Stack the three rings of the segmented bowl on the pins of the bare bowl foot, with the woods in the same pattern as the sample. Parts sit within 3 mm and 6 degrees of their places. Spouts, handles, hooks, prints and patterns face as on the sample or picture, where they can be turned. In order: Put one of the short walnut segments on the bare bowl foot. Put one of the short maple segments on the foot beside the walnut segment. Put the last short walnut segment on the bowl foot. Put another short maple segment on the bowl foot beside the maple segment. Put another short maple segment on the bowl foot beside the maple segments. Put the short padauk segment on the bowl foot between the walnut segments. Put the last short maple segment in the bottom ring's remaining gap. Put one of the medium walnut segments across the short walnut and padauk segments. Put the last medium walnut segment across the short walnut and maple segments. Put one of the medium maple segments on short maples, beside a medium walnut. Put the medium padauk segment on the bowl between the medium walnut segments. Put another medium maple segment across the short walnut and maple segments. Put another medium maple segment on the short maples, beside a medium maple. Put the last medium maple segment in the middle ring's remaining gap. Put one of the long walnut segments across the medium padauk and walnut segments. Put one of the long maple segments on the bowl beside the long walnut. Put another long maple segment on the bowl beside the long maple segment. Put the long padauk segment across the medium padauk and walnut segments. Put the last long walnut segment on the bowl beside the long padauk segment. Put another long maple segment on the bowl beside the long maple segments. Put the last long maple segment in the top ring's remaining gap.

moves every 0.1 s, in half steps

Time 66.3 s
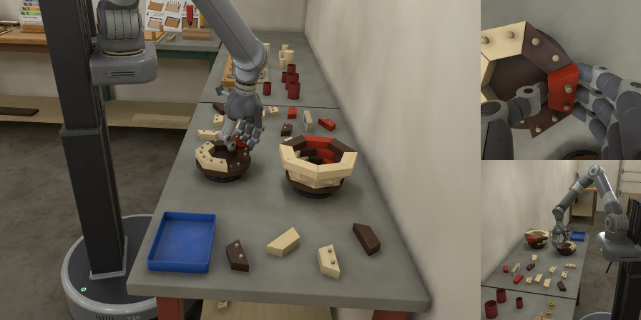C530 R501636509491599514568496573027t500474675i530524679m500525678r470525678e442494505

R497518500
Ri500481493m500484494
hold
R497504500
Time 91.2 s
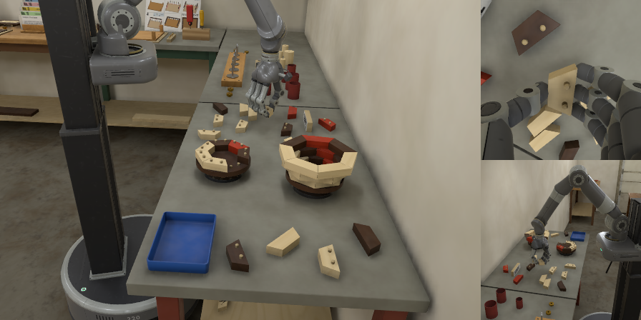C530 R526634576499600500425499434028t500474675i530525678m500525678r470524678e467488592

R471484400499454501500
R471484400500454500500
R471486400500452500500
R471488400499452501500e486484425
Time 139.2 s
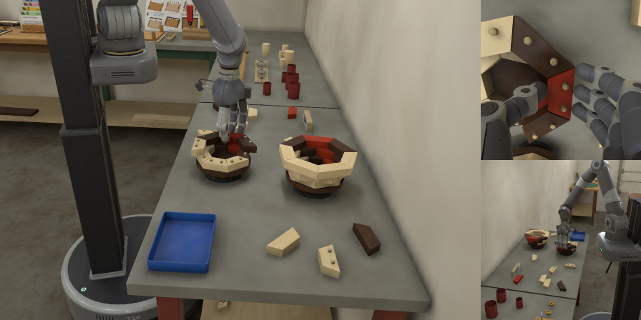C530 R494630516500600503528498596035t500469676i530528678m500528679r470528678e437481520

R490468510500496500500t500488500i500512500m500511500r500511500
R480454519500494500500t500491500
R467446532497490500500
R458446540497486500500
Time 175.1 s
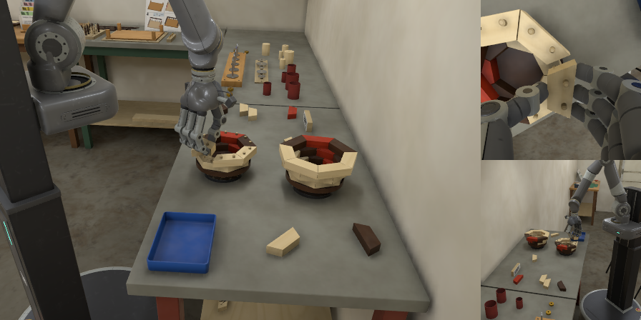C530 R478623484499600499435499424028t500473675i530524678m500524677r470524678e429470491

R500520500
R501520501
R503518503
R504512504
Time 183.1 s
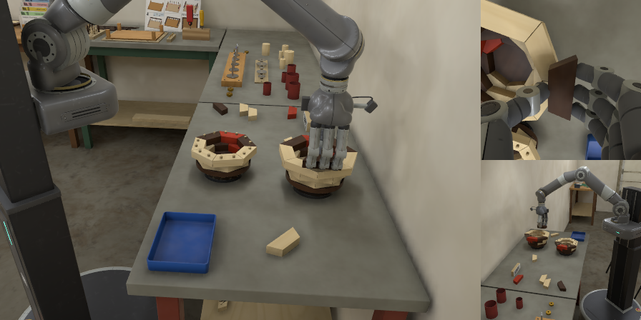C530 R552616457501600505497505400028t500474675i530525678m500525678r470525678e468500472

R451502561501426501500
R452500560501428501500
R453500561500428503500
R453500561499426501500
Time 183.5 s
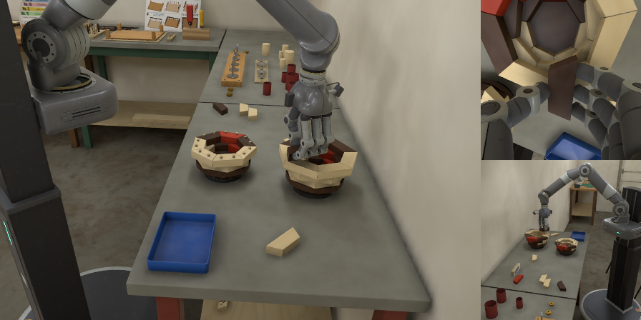C530 R541617470498600504551505414028t500474675i530525678m500525678r470525678e462493474

R452502563500426500500
R451500561501426501500e477476500
R451500561501426501500e479480501
R453500561501428501500e479482507
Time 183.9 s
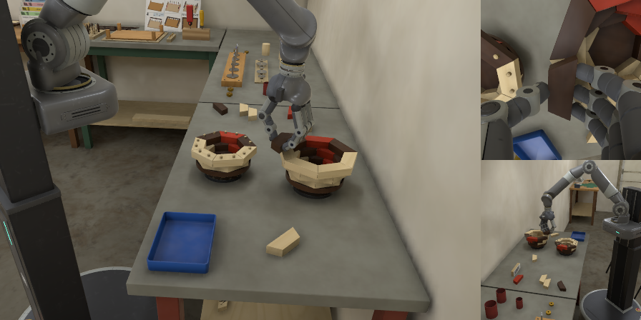C530 R530617484496600502590505457028t500474675i530525678m500525678r470525678e456487476

R452502563499428501500e483484508
R451504561499426501500e483484508
R451506561501428501500
R453506561501428501500
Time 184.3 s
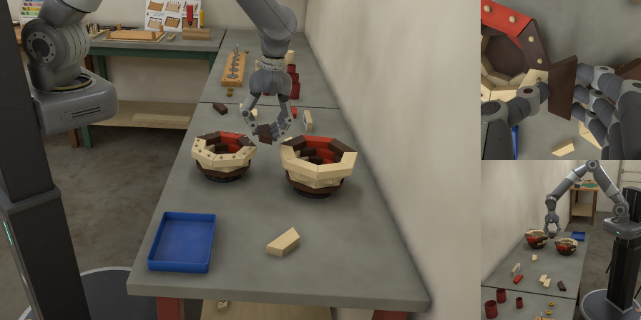C530 R519618498495600499599505512028t500474675i530525678m500525678r470525678e452483478

R452508563501426501500
R452510563501428501500
R455508557500432500500
R459506550500438500500
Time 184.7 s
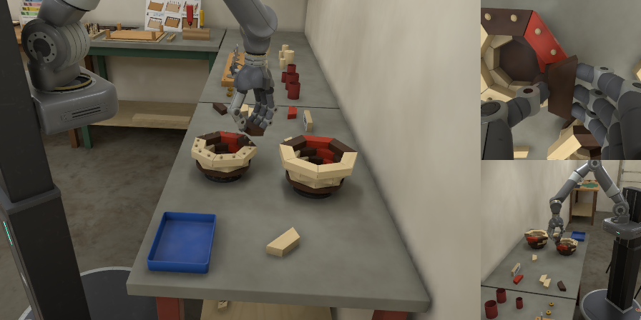C530 R508620511496600497578505563028t500474675i530525678m500525678r470525678e449481481

R469504538501458501500
R484502521501476501500
R493502510500488500500
hold
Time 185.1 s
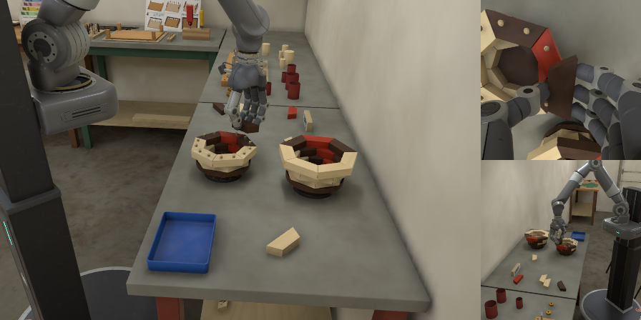C530 R505620515497600496566505575028t500474675i530525678m500525678r470525678e448480482

hold
hold
hold
R497506497503500497500
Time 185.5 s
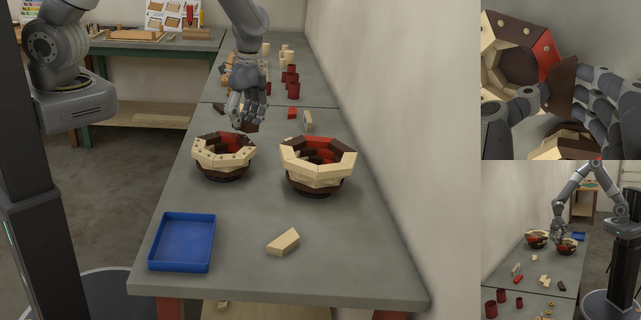C530 R505621515497600497566505575028t500474675i530525678m500525678r470525678e448480482

R494514494503500494500
R496514496
R500512500501500499500
R499512501
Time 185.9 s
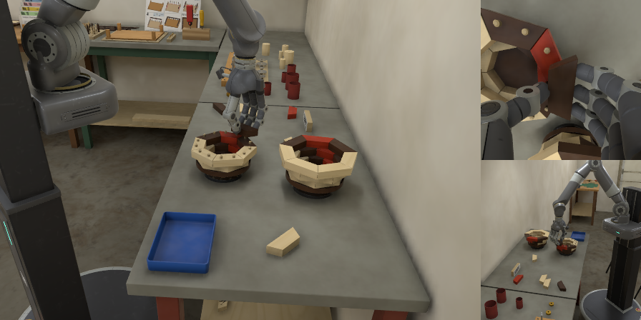C530 R504624514499600498566502575028t500474675i530525678m500525678r470525678e449481482

R499512499
R500512500
R499514501
R499516501
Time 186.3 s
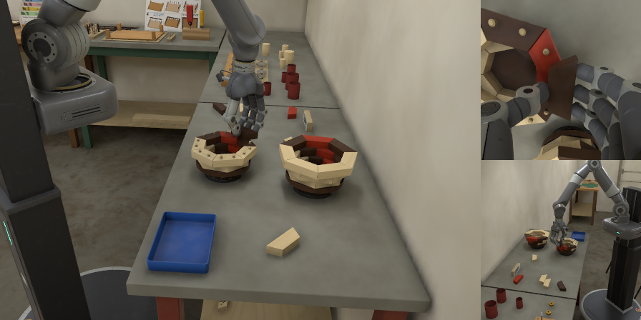C530 R504626514499600498566502575028t500474675i530525677m500525678r470525678e450482482

R499514499
R499512499
Rt500524491i500485495m500485495r500484495
R499506499
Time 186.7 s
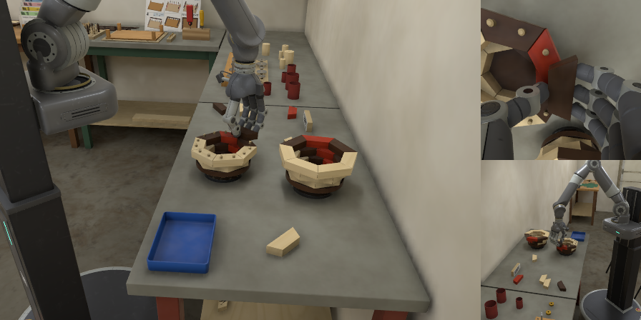C530 R504626514500600498566502575028t500474675i530525677m500525677r470525678e451482482

R497500500
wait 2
R499500499t500518494i500489497m500488497r500488497
R500498500t500506498i500496499m500496499r500496499
Rt500499500i500501500m500501500r500501500
R499496501t500498500i500502500m500502500r500502500
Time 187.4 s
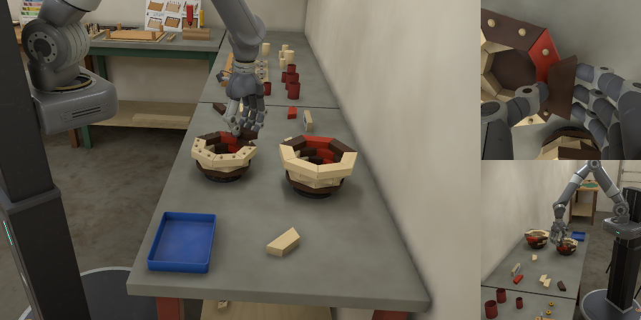C530 R504626514499600498566502575030t500472675i530526678m500526678r470525678e450482482

R499488501500498500500t500497500i500503500m500503500r500503500
R500482508500494500500t500496500i500504500m500504500r500504500
R501474527500482500500t500489500i500511500m500511500r500511500
R502472551500470500500
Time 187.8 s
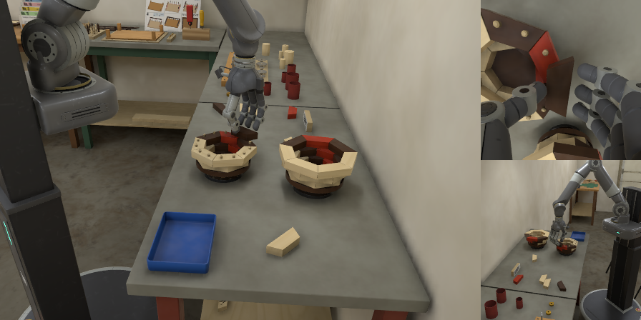C530 R504622517499600498560502580040t500467675i530531678m500531678r470531678e448480483

R503480575500456500500r500508500e510506513
R504492591500444500500t500496500
R504502596500440500500
R502508600500438500500
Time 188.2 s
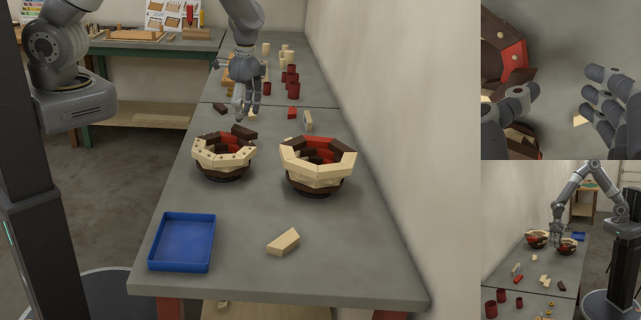C530 R505620536500600498525502597055t500460675i530538678m500538678r470538678e452483487

R502514600500438500500
R503516599503440500500
R503516599503440500500
R502518598501440499500
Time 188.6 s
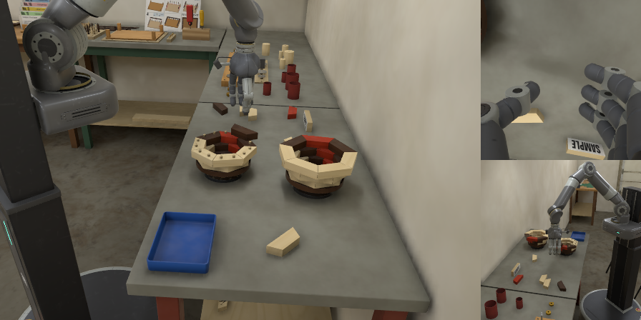C530 R506623558500600499477501597055t500460675i530538678m500538678r470538678e460492497

R501518599501440499500
R503518599500438500500
R505520598501438501500
R502522598503440500500e526558550
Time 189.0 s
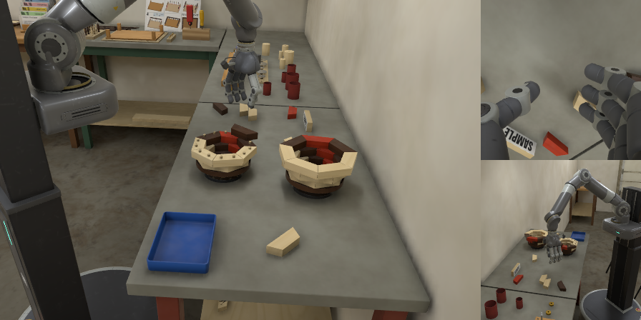C530 R506627581500600499435501576055t500460675i530538678m500538678r470538678e467504509

R501524596501440499500e521562554
R504524596501440499500
R504526596501442499500
R504528593501442499500
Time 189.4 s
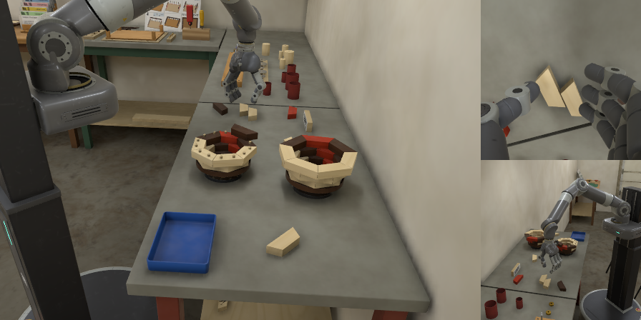C530 R507633602500600499408500538055t500460675i530538678m500538678r470538678e471518522

R501528588501446499500
R503526575501454499500
R503518552500468500500
R502510528501480499500
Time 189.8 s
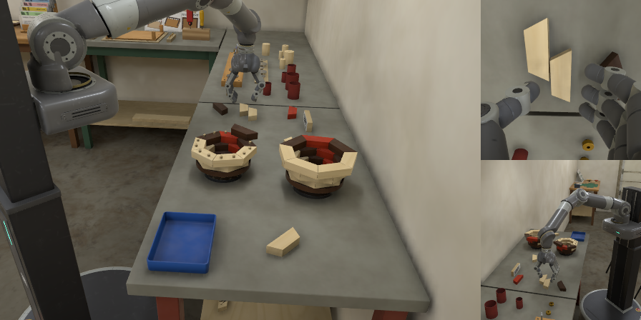C530 R507638619499600499400500504055t500460675i530538678m500538678r470538678e469532536

R500502511
hold
hold
hold
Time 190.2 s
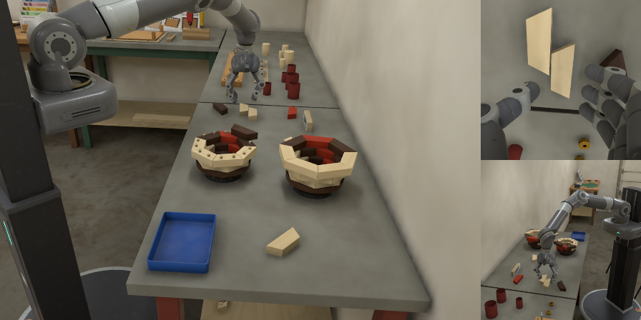C530 R507639620500600500400500500055t500460675i530538678m500538678r470538678e468533537

hold
R500500500
R500508500t500504500i500495500m500495500r500495500
R500522500
R500534500r500495500
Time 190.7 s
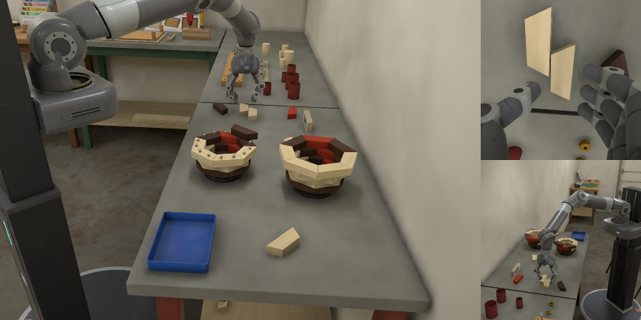C530 R507641620500600500400500501050t500462675i530535678m500535678r470535678e469534537

R500542500t500504500i500496500m500495500r500495500
R500538500t500504500i500496500m500495500r500495500
R501528501t500504500i500496500r500495500
R500516500t500504500i500496500m500496500r500495500
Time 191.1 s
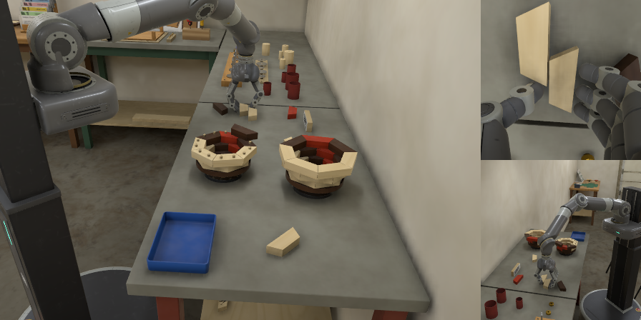C530 R507649620500600500400500501041t500466675i530531678m500530678r470530678e469539539

Rt500504500i500496500m500496500r500495500
R500500500t500504500i500496500m500496500r500495500
Rt500504500i500496500m500496500r500495500
Rt500504500i500496500m500496500r500495500
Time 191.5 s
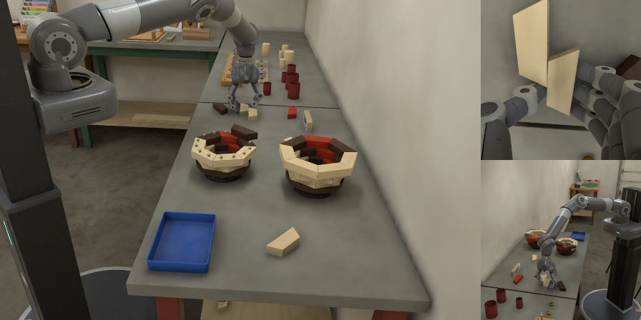C530 R507650620500600500400500501033t500470675i530527678m500526678r470524678e469539539

R500498500t500499500i500501500m500496500r500499500
R499494499t500504499i500498499m500498499r500498499
R499486499t500515495i500493498m500494498r500493497
R502470490500506500500t500525491i500487496m500489496r500488496
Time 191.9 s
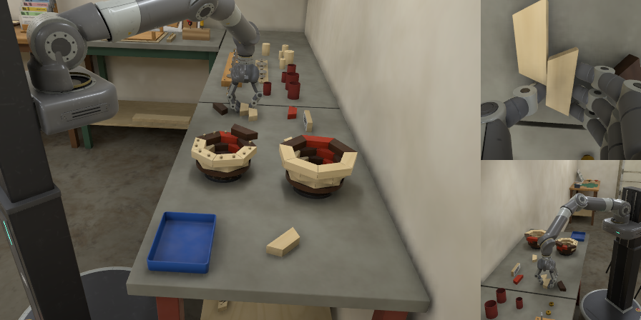C530 R507648620500600500400500501030t500470675i530525677m500524678r470523678e469538538

R502454476500518500500t500527490i500486496m500487496r500487496
R502450451499534501500t500526490m500486496r500486496e511446454
R502456426499552501500i500486496m500486495r500485495
R503466411501564501500
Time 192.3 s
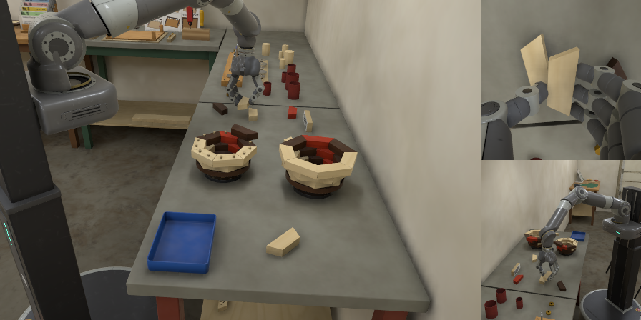C530 R507639610500600500404500526028t500473675i530525677m500524678r470523678e471526529

R505470404501570501500
R505472401499572501500
R504472402499572501500
R504472402499572501500
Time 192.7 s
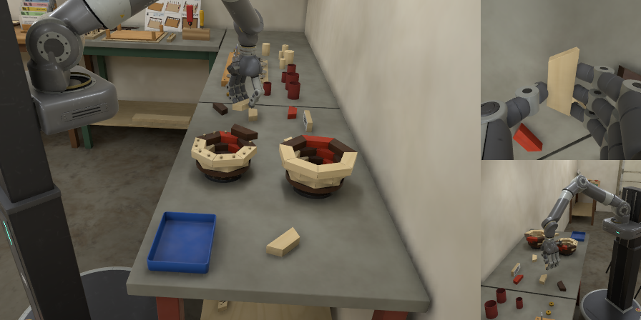C530 R508632588501600501432500573028t500473675i530525678m500524678r470523678e470510514

R502474401499572501500e484446437
R504476402500572503500e482450440
R505476401500572503500e474450447
R504478402499570501500e471452453
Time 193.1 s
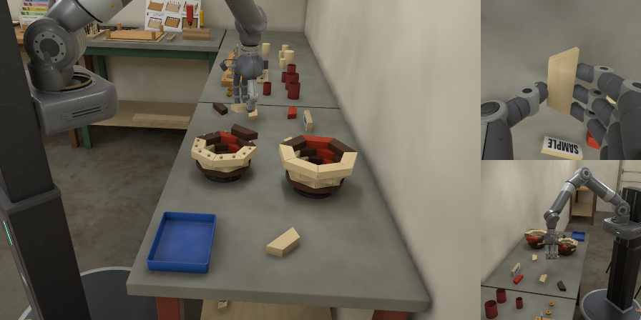C530 R509627566500600501481499598028t500473675i530525678m500524678r470523678e465498500

R504480402499570501500e468456455
R504480402499572501500e467460460
R504480402499572501500e465462461
R504480402499570501500e467464465
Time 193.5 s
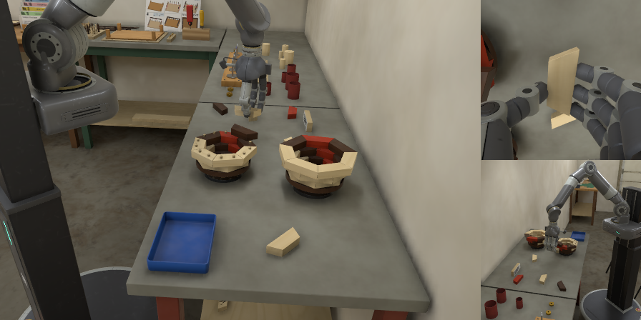C530 R510622544500600500536500593028t500473675i530525678m500524678r470523678e457488491

R505480401500572500500e467466468
R505484401500572500500e467470471
R502486401499570501500e469476474
R504488402499570501500e474480475
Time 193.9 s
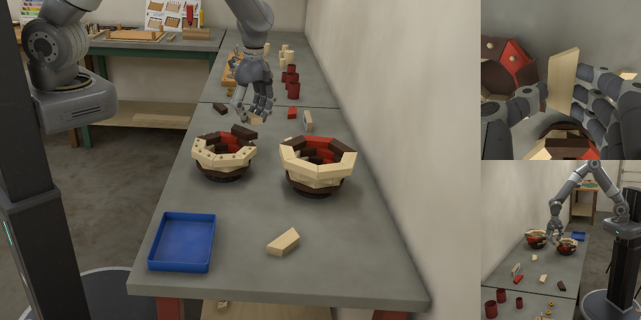C530 R511618522500600500580500560028t500473675i530525678m500524678r470523678e450481484

R505492404499572501500
R503498405499568501500
R503498414500562500500
R501498432500550500500
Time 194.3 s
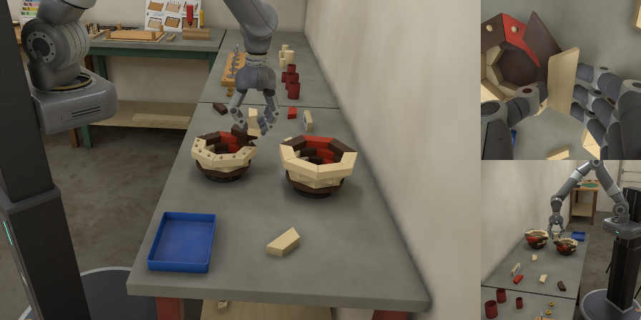C530 R512617501500600500599500511028t500473675i530525678m500524678r470523678e446478479

R501498458497530500500
R500500480497514500500
R500500494
hold
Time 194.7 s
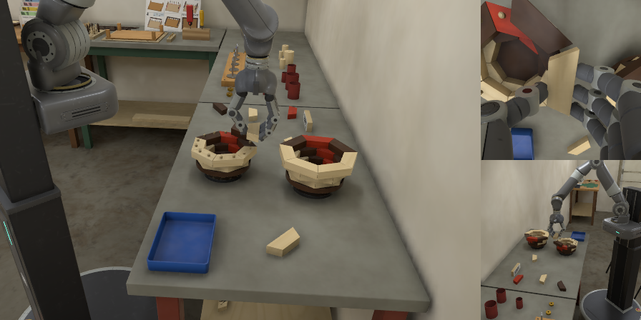C530 R512617495500600500600500496028t500473675i530525678m500524678r470523678e445478478

R500498500500500500500
R501500501
R501504501503498497500
R500512497506492494500
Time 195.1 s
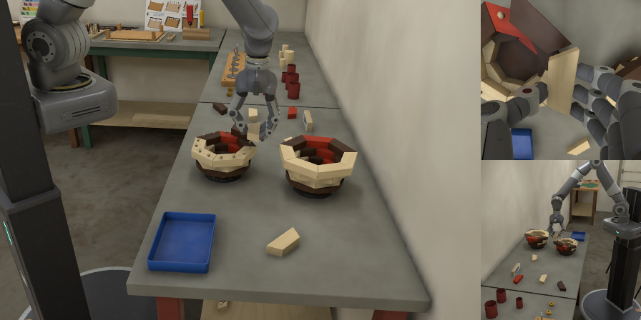C530 R512618495501600500600499496028t500473675i530525678m500524678r470523678e445478478

R499518496506492494500
R496522498
R497520503
R497516503
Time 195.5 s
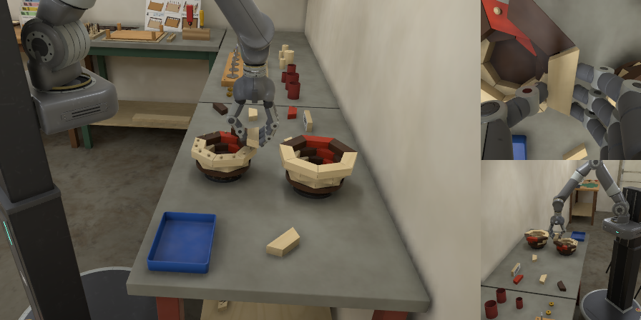C530 R512622495503600503600497500028t500473675i530525678m500524678r470523678e446479476

R497514500
R499514499
R500514500
R500514500501500499500
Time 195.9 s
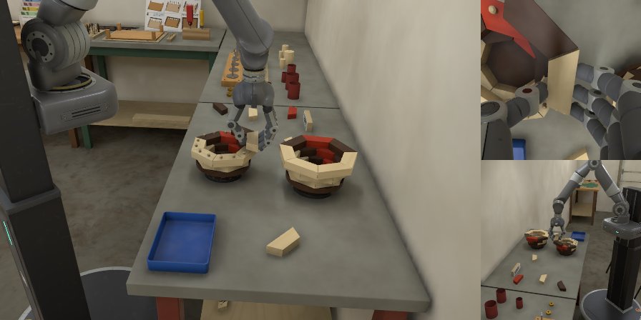C530 R512625495503600503600497500028t500473675i530525678m500524678r470523678e448480476

R499514499
R497514500
R499514501
R497512500
